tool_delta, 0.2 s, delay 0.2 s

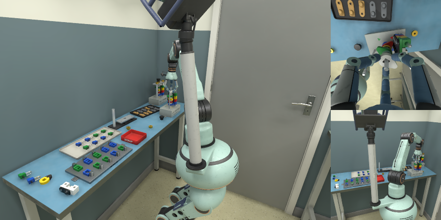R 55 401 1472, -2 100 1, 91 1 42, 30, tips 0 -22 145, 21 12 146, -20 11 146. Base. Camera 597, 1 36 93, 100 -3 0

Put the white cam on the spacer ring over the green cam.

R500500510500500500486t500510495i485492492m514492493 B500500500
